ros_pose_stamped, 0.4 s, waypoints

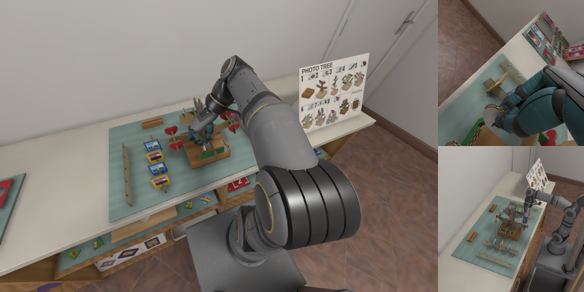R 325 48 201, -1 1 -100, -1 100 1, 3, tips 12 29 104, 17 44 106, 3 46 105. Base. Head -23 51. Camera 9 129 577, 58 -25 -78, -39 -92 0
pose: {position: {x: 0.3249, y: 0.0483, z: 0.2009}, orientation: {x: 0.003, y: -1.000, z: -0.005, w: 0.003}}
gripper: {position: 0.0028}
thumb: {thumb_x: 0.0120, thumb_y: 0.0295, thumb_z: 0.1044}
index: {index_x: 0.0175, index_y: 0.0436, index_z: 0.1059}
middle: {middle_x: 0.0034, middle_y: 0.0462, middle_z: 0.1048}
base: {forward: 0.0000, left: 0.0000, turn_left: 0.000}
head: {pan: -0.405, tilt: 0.888}

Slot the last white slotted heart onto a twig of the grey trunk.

pose: {position: {x: 0.3256, y: 0.0516, z: 0.1867}, orientation: {x: 0.010, y: -1.000, z: -0.005, w: 0.003}}
gripper: {position: 0.0000}
thumb: {thumb_x: 0.0140, thumb_y: 0.0355, thumb_z: 0.1034}
index: {index_x: 0.0170, index_y: 0.0385, index_z: 0.1041}
middle: {middle_x: 0.0035, middle_y: 0.0448, middle_z: 0.1042}
head: {pan: -0.403, tilt: 0.887}
